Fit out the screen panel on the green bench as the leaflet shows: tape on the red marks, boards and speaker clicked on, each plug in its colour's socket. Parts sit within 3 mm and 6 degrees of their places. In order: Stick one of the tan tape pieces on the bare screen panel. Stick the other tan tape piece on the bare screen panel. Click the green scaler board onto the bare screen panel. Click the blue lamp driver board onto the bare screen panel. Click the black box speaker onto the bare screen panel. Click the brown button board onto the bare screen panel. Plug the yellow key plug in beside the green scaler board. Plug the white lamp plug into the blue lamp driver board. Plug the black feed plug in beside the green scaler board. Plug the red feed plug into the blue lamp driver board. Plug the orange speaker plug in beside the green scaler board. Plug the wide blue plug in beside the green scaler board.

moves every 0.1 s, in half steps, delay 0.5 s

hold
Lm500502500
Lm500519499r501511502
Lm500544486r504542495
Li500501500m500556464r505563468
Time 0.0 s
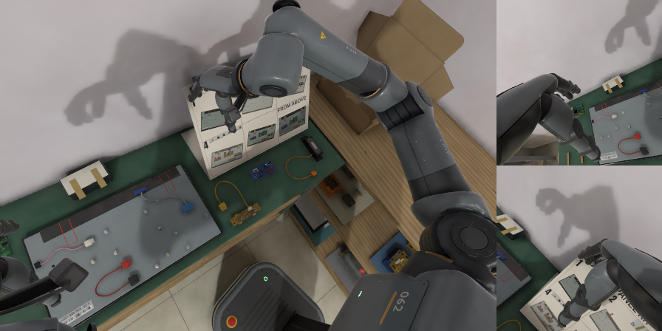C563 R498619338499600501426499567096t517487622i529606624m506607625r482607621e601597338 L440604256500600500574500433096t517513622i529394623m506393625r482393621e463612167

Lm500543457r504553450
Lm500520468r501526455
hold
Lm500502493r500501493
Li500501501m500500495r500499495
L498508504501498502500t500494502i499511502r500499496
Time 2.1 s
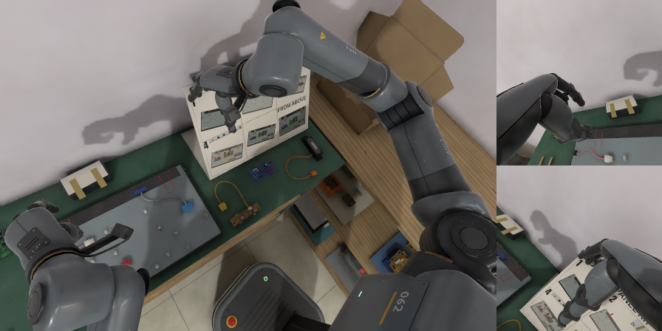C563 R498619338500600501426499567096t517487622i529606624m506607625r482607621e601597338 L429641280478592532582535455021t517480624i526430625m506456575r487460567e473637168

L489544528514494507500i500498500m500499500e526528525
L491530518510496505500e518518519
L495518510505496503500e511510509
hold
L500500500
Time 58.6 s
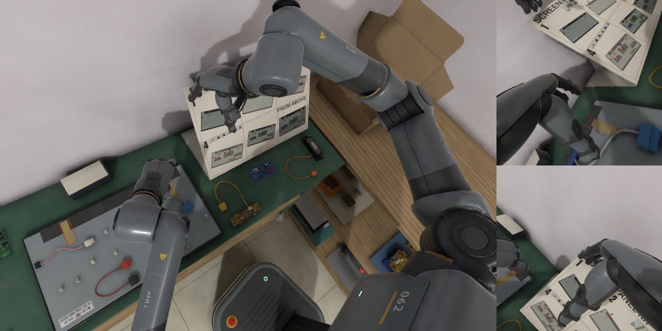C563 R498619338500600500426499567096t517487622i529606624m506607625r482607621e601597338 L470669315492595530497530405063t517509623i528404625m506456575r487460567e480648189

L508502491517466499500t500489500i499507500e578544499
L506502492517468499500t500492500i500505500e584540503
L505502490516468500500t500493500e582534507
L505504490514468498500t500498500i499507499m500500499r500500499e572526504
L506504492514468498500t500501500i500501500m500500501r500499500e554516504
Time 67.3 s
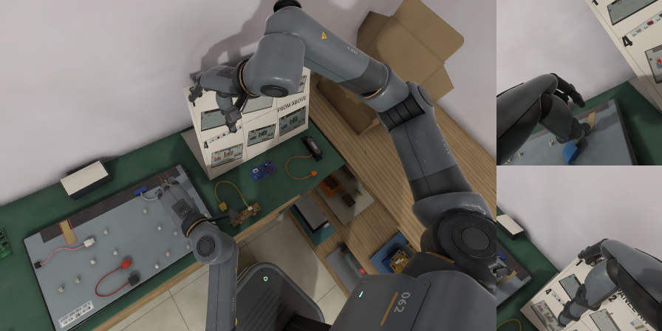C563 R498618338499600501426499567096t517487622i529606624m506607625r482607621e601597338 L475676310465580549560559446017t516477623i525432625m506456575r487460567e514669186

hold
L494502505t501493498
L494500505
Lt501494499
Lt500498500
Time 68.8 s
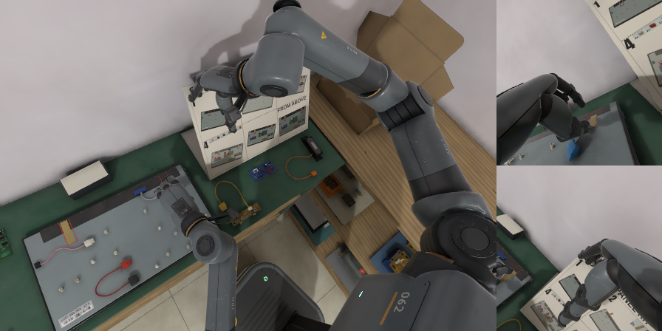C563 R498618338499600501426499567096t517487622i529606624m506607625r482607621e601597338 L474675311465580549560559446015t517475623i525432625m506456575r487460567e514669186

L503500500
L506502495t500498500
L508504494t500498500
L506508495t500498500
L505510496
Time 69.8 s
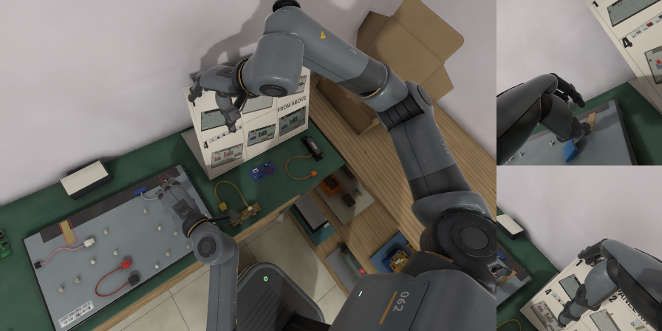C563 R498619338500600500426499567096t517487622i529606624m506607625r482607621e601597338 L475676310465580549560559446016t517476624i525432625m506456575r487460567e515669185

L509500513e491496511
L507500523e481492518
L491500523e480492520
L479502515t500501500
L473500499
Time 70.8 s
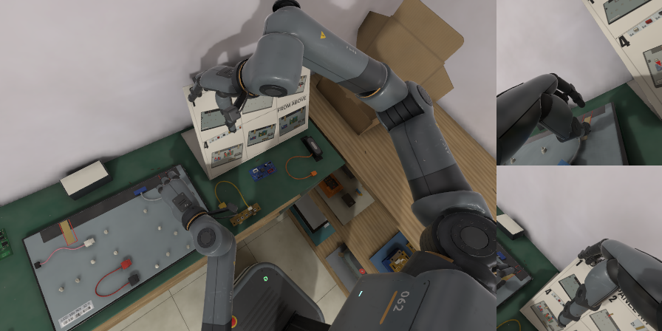C563 R498619339500600500426499567096t517487622i529606624m506607625r482607621e601597338 L472677314465580549560559446016t517476624i525432625m506456575r487460567e511667189

L497490487
L511486501
L529488509
L536490511
L532494507e507502505
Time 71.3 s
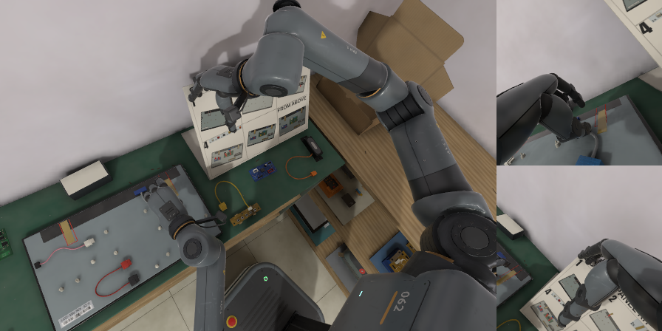C563 R498619338500600500426499567096t517487622i529606624m506607625r482607621e602597338 L466677308465580549560559447016t517476624i525432625m506456575r487460567e509667183

L524498503
L511500501
hold
hold
L506510498
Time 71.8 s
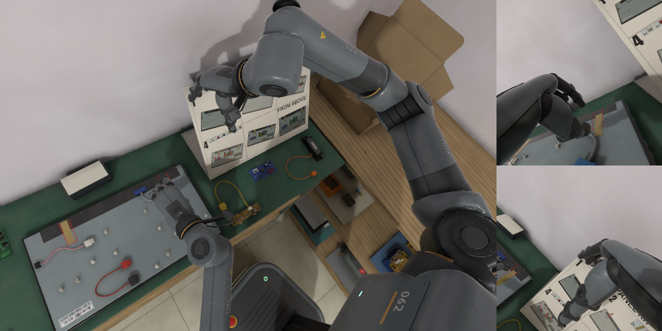C563 R498619339500600500426499567096t517487622i529606624m506607625r482607621e601597338 L473674309465580549560559446016t517476624i525432625m506456575r487460567e511668184

L510520497501502502500
L507518499
L498512504500500500500
L494504508
L494502508
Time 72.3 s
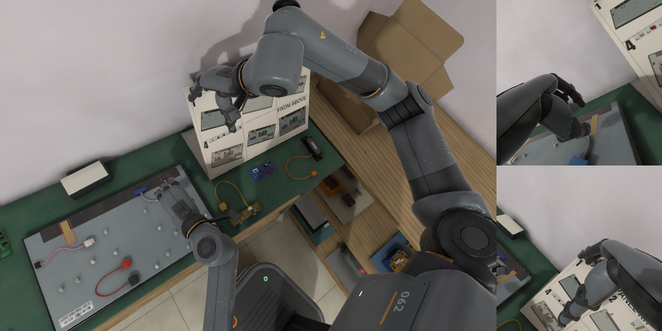C563 R498619338500600500426499567096t517487622i529606624m506607625r482607621e601597338 L475675309465580549560559447016t517476624i525432625m506456575r487460567e512668184

hold
L497502503
hold
hold
L496498501
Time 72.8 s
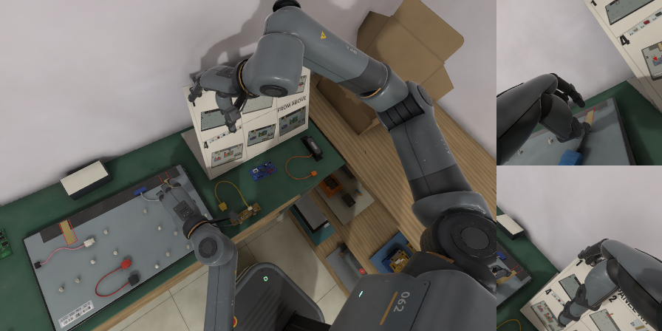C563 R498619338500600501426499567096t517487622i529606624m506607625r482607621e601597338 L475677310465580549560560446016t517476624i525432625m506456575r487460567e512668185

L494494502500498500500
L494490505
L494488505
L494488505t501496499
L494490505t501494499
L494494508t501493499
L492496509
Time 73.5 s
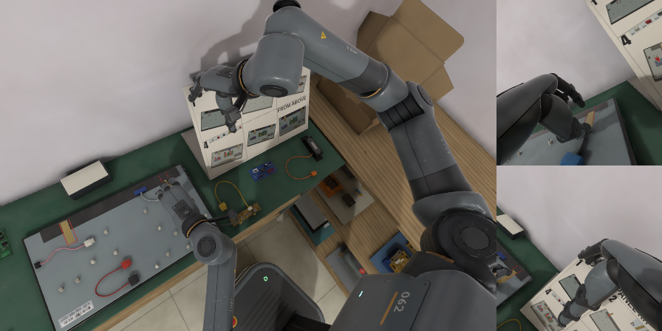C563 R498619338500600500426499567096t517487622i529606624m506607625r482607621e601597338 L474677311465580549560559447019t517479624i525432625m506456575r487460567e512668186

Lt500498500
hold
Lt500502501
Lt500503501
hold
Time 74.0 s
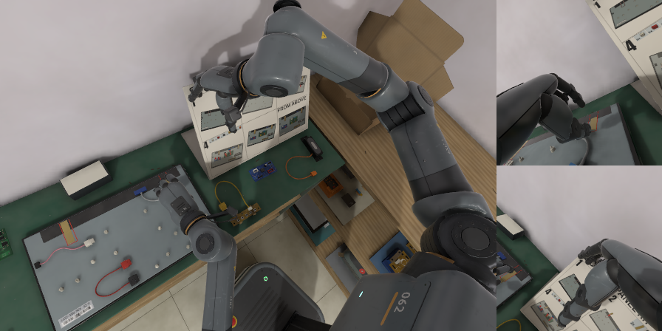C563 R498618338499600501426499567096t517487622i529606624m506607625r482607621e601597338 L473674312465580549560559447015t517475623i525432625m506456575r487460567e511667188

L505498493t499504500
L510496487
L511496485t499503500
L510500487
L505502490t500501500
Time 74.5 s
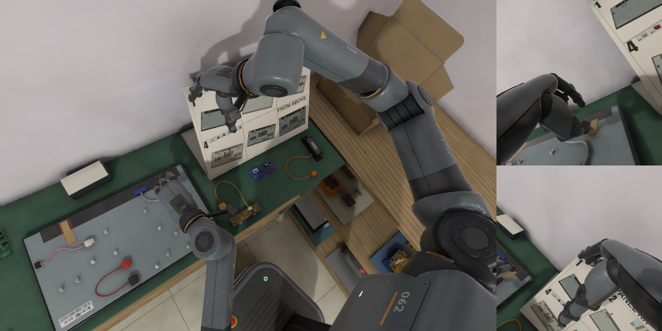C563 R498618338500600501426499567096t517487622i529606624m506607625r482607621e601597338 L473673312465580549560559447014t517474623i525432625m506456575r487460567e511667188

hold
hold
Lt500499500
hold
hold
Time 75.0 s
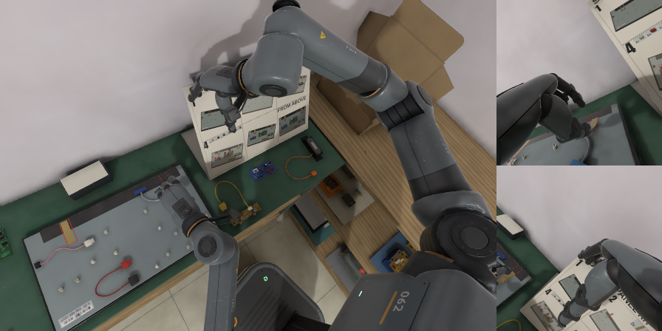C563 R498618338500600500426499567096t517487622i529606624m506607625r482607621e601597338 L475673309465580549560559447018t517478624i525432625m506456575r487460567e513668185

L500494500
L498490501
L498488501
L500488500t500499500
L500492500
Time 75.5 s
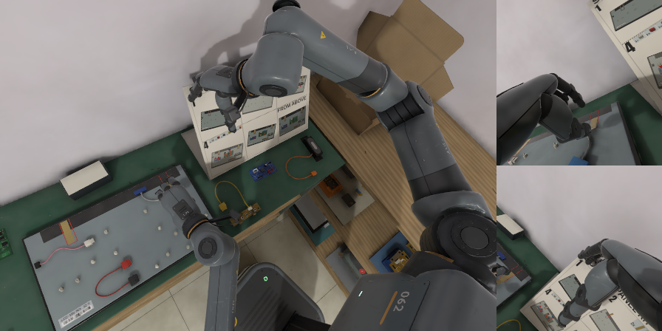C563 R498619338500600500426499567096t517487622i529606624m506607625r482607621e601597338 L475673309465580549560559447017t517477623i525432625m506456575r487460567e513668185

hold
hold
hold
L498506501500502500500
L495512504
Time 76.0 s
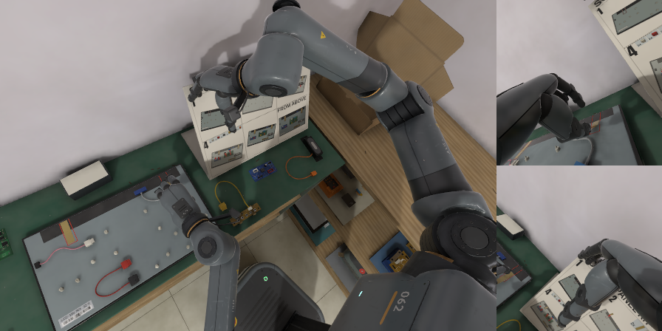C563 R498619338500600500426499567096t517487622i529606624m506607625r482607621e601597338 L475671309465580549560560447016t517476623i525432625m506456575r487460567e512668185

L492512506t500500501
L494508508t500501501e490496506
L492508509
L492506509
L491506511
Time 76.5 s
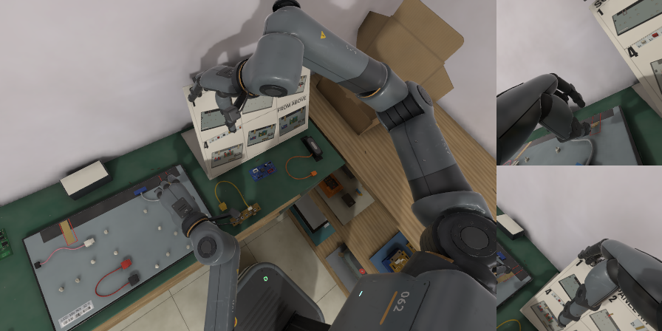C563 R498619338500600500426499567096t517487622i529606624m506607625r482607621e601597338 L475672310465580549560559446016t517476623i525432625m506456575r487460567e512668185

L488510510t500500499
L491512508
Lt499504500
hold
L500500497500500500500
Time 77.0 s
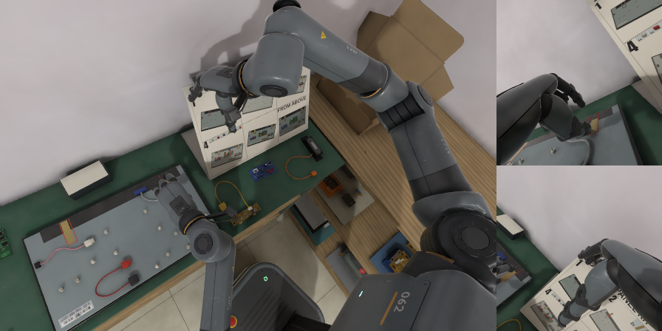C563 R498618338499600501426499567096t517487622i529606624m506607625r482607621e601597338 L473673312465580550560560446016t517476624i525432625m506456575r487460567e510667187

hold
L500500500
hold
hold
Lt500498500
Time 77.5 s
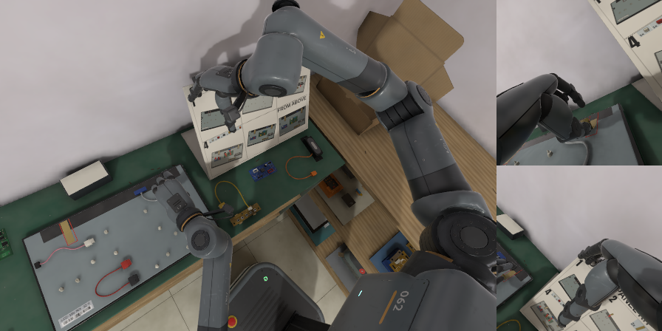C563 R498619338500600500426499567096t517487622i529606624m506607625r482607621e601597338 L471675313465580549560559446016t517477624i525432625m506456575r487460567e510667188

Lt500494500i500504500
hold
Lt500495500
Lt500496500i500504500
Lt500496500i500504500
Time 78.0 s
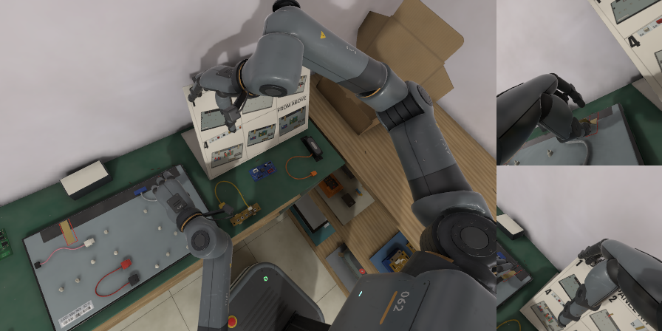C563 R498619338500600500426499567096t517487622i529606624m506607625r482607621e601597338 L471675313465580549560559446017t517477624i525432625m506456575r487460567e510667188

Lt500496500
Lt500496500i500504500
Lt500496500i500504500
Lt500496500i500504500
Lt500496500i500504500
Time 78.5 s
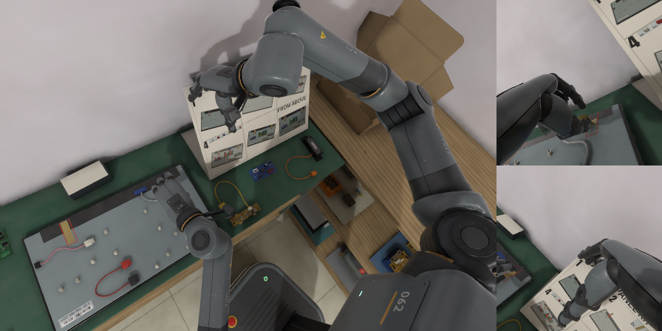C563 R498619338500600500426499567096t517487622i529606624m506607625r482607621e601597338 L471675313465580549560559446007t517470624i525437625m506456575r487460567e510667188

Lt500496500i500504500
Lt500495500i500504500
Lt500495500i500505500
Lt500499500
Lt500496498i499505498m500500499r500500499
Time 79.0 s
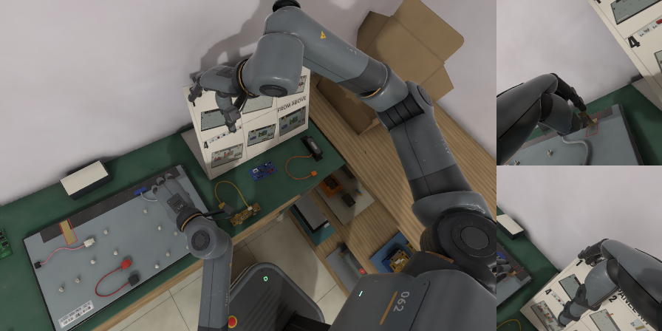C563 R498619338500600500426499567096t517487622i529606624m506607625r482607621e601597338 L471675313465580549560559446000t517464624i524442625m506456575r487460567e510667188

Lm500500497r500500497
Lt501494498
Lt501495499i500504499m500500497r500500497
Lm500500497r500500497
Lm500500497
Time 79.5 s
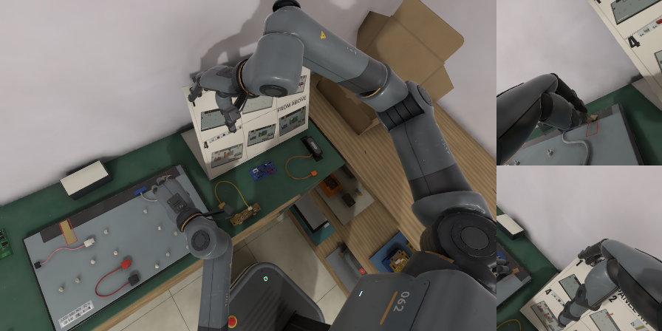C563 R498619338500600500426499567096t517487622i529606624m506607625r482607621e601597338 L471675313465580549560559446000t517460624i524447625m506456575r487460567e510667188

hold
Lr500499499
hold
hold
hold
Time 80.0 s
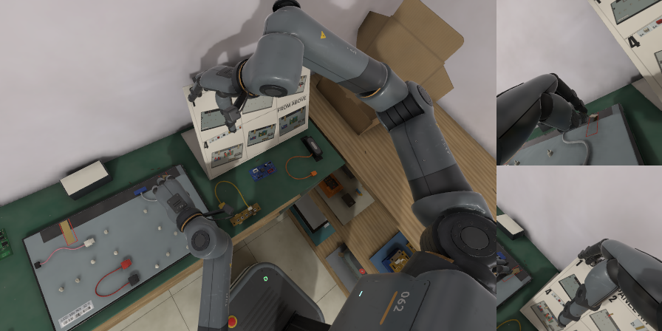C563 R498619338500600500426499567096t517487622i529606624m506607625r482607621e601597338 L471675313465580549560559446000t517459624i524447625m506456570r487459562e510667188

L498494501502492496500
L500490503505484490500e504500517
L500488506508476485500e497496524
L497486505510472481500e495494531
L497484505510472481500e496494532
L498484507509472482500e494490536
L492486515500476482500e486484546
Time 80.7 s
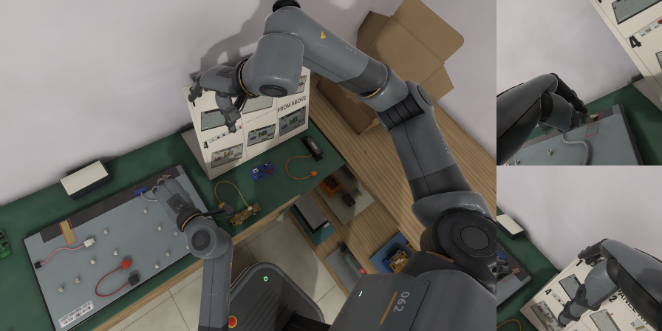C563 R498619338500600501426499567096t517487622i529606624m506607625r482607621e601597338 L471674313465580549563558449000t517459624i524447625m506456569r487459561e511667190

L484490524493484482500e476478552
L482494528488492486500e475476548
L485496523489498491500e479478537
L493496514493500495500e487486522
L498498504
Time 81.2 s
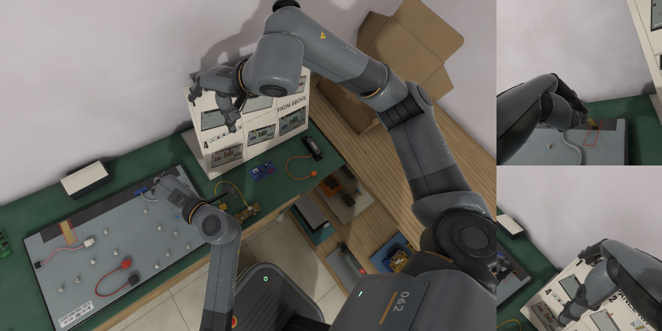C563 R498618338500600501426499567096t517487622i529606624m506607625r482607621e601597338 L470670315466582547582550473000t517459624i524447625m506456569r487459561e508664199

hold
hold
L503508495499500498500e496498495
L505514490496500498500e491498492
L508514485493500495500e488498492
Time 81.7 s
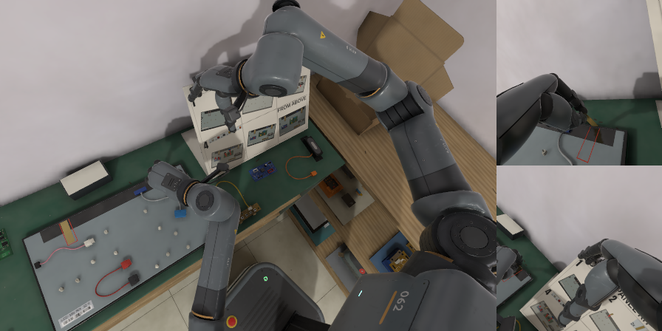C563 R498619338500600501426499567096t517487622i529606624m506607625r482607621e601597338 L467669320472588539588539474000t517459624i524447625m506456569r487459561e504660208

L510512484492500494500e489498493
L510514484489500493500e490496495
L510516487489500493500e489496496
L509520489488500492500e489494499
L508520491488500492500e488494502
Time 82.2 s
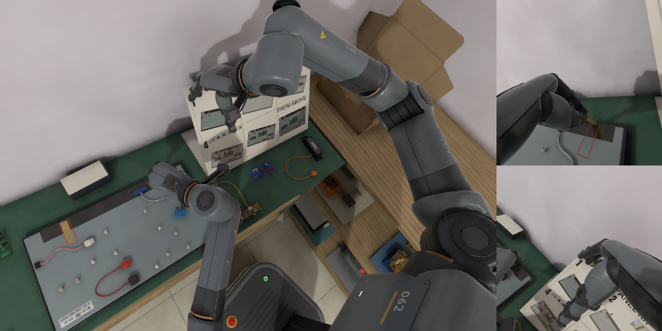C563 R498619338500600500426499567096t517487622i529606624m506607625r482607621e601597338 L468671319473589537589538474000t517459624i524448625m506456569r487459561e502660206

L504518492488500492500e488492505
L503514495489500493500e487492506
L503508497e493494504
hold
L500500500499500498500
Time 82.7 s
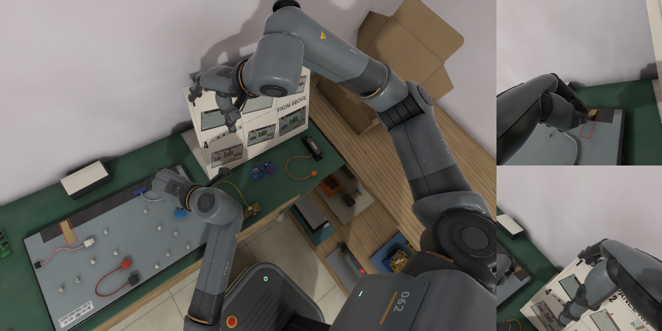C563 R498619338500600500426499567096t517487622i529606624m506607625r482607621e601597338 L471676315479594528591529470000t517459624i524448625m506456569r487459561e499658206

hold
hold
L493500504500506500500
L487498506499512498500
L487500506492508494500
